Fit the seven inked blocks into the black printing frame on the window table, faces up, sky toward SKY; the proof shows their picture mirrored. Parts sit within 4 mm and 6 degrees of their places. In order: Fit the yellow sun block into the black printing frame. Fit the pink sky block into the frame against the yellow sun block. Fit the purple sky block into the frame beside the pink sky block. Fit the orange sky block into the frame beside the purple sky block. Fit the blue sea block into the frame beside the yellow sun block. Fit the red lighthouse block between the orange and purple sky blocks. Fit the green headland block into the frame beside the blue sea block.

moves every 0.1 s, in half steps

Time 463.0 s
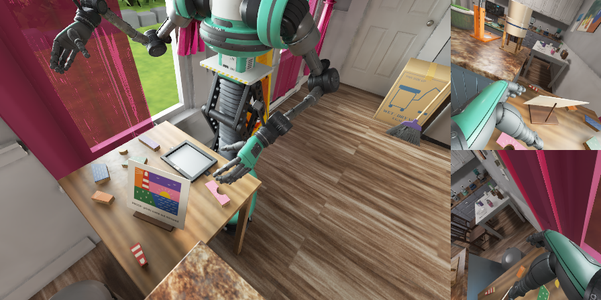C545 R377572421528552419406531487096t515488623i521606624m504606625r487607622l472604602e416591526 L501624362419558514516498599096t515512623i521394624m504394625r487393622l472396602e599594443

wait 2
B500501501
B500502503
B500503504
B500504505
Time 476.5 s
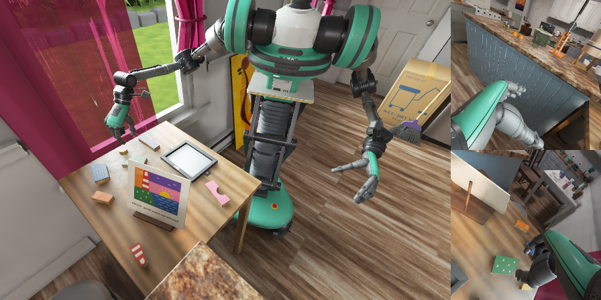C545 R405644411503600507459508409022t515521625i515572626m506544574r490540566l478539560e459601499 L606640355421558479473498596096t515512623i521394624m504394625r487393622l472396602e660611470

R439570556502476532500
R439570556502478532500
R447568550501478531500
R463560537498476532500
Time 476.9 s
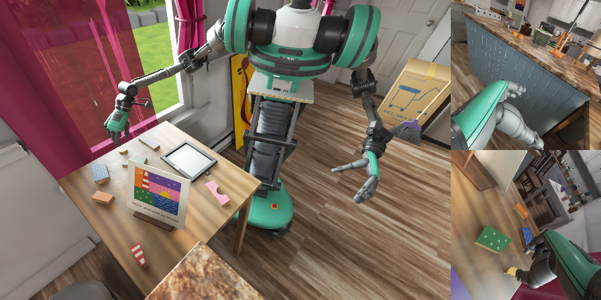C545 R392659422479598507474501403022t515521625i515572626m506544574r490540566l478539560e462603503 L606640355421558479473498596096t515512623i521394624m504394625r487393622l472396602e660611470

R478544524497480526500
R491520511499490514500
hold
hold
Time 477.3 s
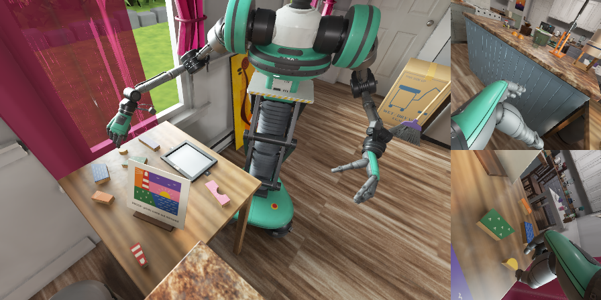C545 R388664425467594503484497401022t515521625i515572626m506544574r490540566l478539560e465604505 L606640355421558479473498596096t515512623i521394624m504394625r487393622l472396602e660611470

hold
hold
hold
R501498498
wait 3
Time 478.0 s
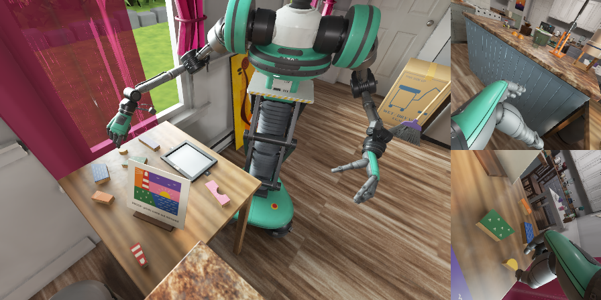C545 R388664425467594503483497401022t515521625i515572626m506544574r490540566l478539560e465604505 L606640355421558479473498596096t515512623i521394624m504394625r487393622l472396602e660611470

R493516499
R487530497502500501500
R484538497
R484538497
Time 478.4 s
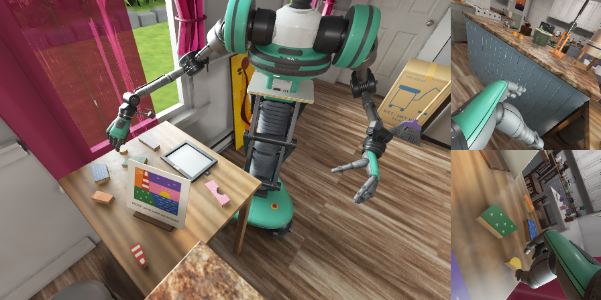C545 R386671425467594504483498401022t515521625i515572626m506544574r490540566l478539560e464605502 L606640355421558479473498596096t515512623i521394624m504394625r487393622l472396602e660611470

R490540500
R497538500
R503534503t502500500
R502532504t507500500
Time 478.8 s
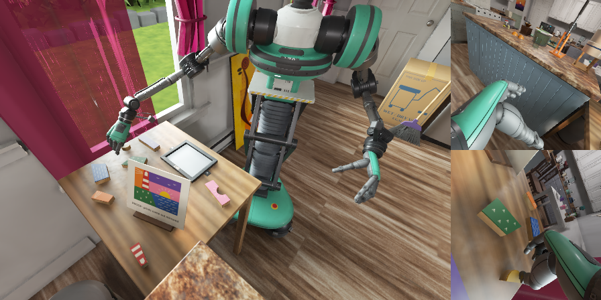C545 R385674424465594504483498401022t506521623i515572626m506544574r490540566l478539560e463606498 L607640355421557479473498596096t515512623i521394624m504394625r487393622l472396602e660611470

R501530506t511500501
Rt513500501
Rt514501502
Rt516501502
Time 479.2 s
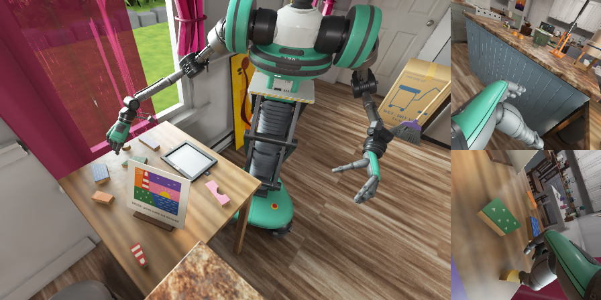C545 R385674424465594505483499401022t508521623i515572626m506544574r490540566l478539560e463606498 L607641355421557479473498596096t515512623i521394624m504394625r487393622l472396602e660611470

R503526505t517501502
R503504505t518501501
R499478504t518500501
R478464495498500496500t515499500
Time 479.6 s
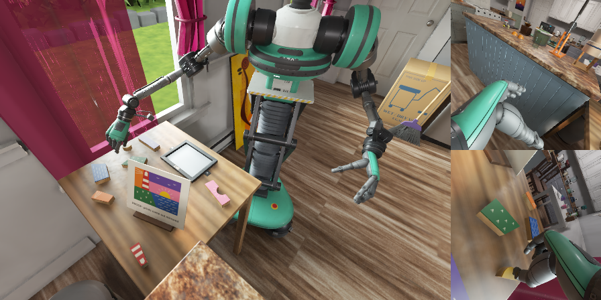C545 R384671425467594505483499401021t524522625i515572626m506544574r490540566l478539560e463605500 L606640355421558479473498596096t515512623i521394624m504394625r487393622l472396602e660611470

R454460484t502499500
R444472478t492499500
R444486478t489499500
R462496487
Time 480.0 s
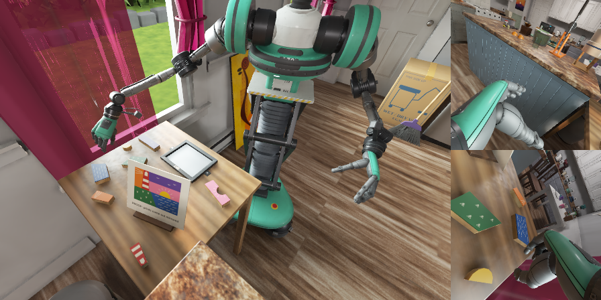C545 R373666420467594504483499401022t517521625i515572626m506544574r490540566l478539560e456601491 L606640355421558479473498596096t515512623i521394624m504394625r487393622l472396602e660611470

R485500496t496500500
hold
hold
R532496523499484502500
